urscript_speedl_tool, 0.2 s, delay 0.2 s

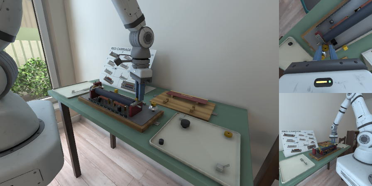R 8 210 493, 1 100 0, -40 0 92, 24. Base. Camera 307, 1 37 93, 100 -4 0

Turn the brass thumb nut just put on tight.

speedl(in_tool([0.002, 0.003, 0.000, 0.01, 0.01, 1.96]), a=5)
rq_move(225)
set_base([0.000, 0.000, 0.00])
